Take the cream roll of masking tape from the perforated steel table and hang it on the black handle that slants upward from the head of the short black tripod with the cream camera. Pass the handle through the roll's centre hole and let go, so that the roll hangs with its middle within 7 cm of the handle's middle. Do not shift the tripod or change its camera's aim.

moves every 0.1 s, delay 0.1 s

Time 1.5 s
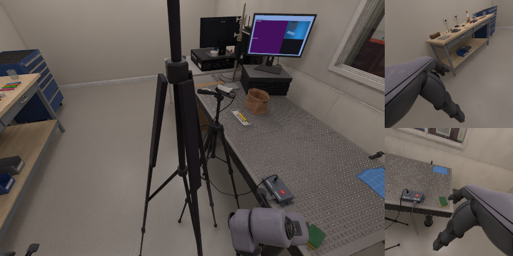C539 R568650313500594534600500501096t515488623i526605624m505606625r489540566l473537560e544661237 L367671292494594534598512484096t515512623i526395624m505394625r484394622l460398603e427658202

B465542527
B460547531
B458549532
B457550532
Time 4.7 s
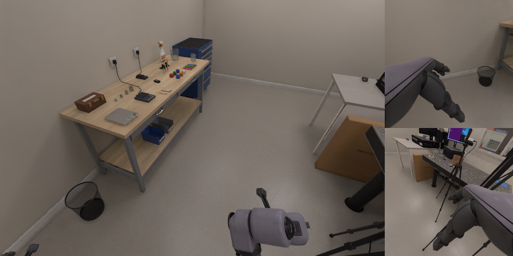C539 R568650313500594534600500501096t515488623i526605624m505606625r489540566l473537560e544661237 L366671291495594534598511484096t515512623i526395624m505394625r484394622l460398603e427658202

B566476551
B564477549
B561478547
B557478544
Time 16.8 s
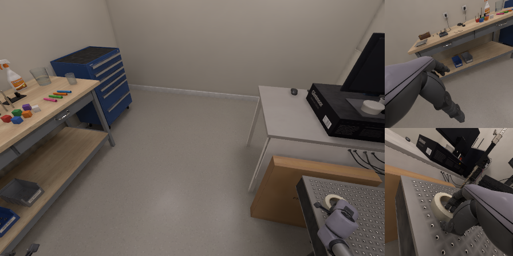C539 R663706349521594527581468549030t515526624i523571626m505571625r489540566l473538560e607643251 L366671291494594534598512484096t515512623i526395624m505394625r484394622l460398603e427658202

Rt499502501i499494500m500495500
Rt499502501i499494500m500495500
Rt499502500i499494500m500495500
R501504498t499498500i500499499m500495500
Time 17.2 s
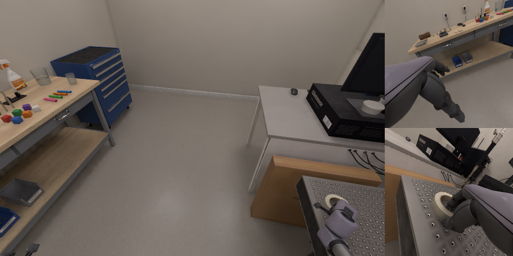C539 R663706349521594527581468549016t516533624i522564626m505565625r489540566l473538560e607643251 L366671291494594534598512484096t515512623i526395624m505394625r484394622l460398603e427658202

Rt499497500i500499499m500495500
R500504498t500507498i499493498m500497498r500500499l500500499
R500504498t501517494i499488497m500493496r500500497l500500497
Rt502527490i499484495m500489494
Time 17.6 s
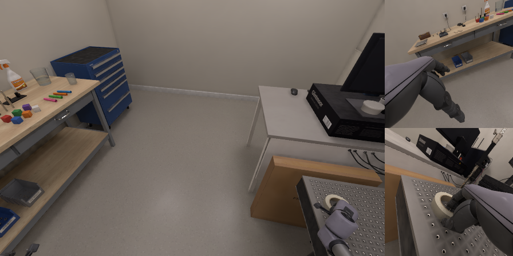C539 R663706349521594527581468549014t516533624i522562625m505561626r489540566l473538560e607643251 L366671292494594534598512484096t515512623i526395624m505394625r484394622l460398603e427658202

R501499499500501499500r500500497
R503487500i499484494r500500497l500500498
R503472504501502498500l500500498
R498457510502503497500r500500497l500500498
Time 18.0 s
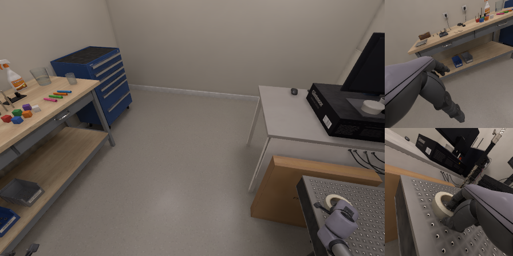C539 R663705349522594526581467549011t515535623i522562626m505561625r489540562l473538557e608643250 L366671291494594534598512484096t515512623i526395624m505394625r484394622l460398603e427658202

R492447514503504496500r500500497l500500498
R486443517504504496500
R484441517505506495500r500501497l500501498
R483439516507508495500
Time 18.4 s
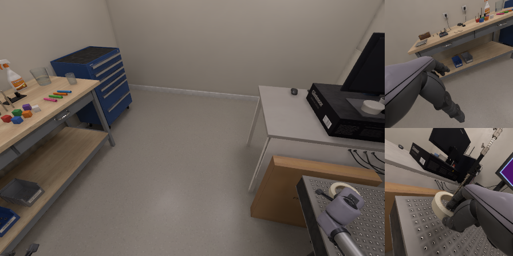C539 R661684354528591529582461543011t515535624i522561626m505561625r489540559l473538554e613639249 L366671291494594534598512484096t515512623i526395624m505394625r484394622l460398603e427658202

R484440515508509495500
R484439513510509495500t504524490r500501499l500501498
R484439510511509496500
R484439508511508497500
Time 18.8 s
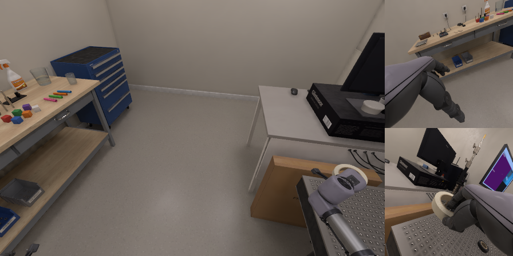C539 R654658360538585536583451527011t515535624i522561626m505561625r488541556l473539552e612637254 L366671291494594534598512484096t515512623i526395624m505394625r484394622l460398603e427658202

R483438507512508498500
R482439505513507500500
R482439504514505501500
R482441503515503502500
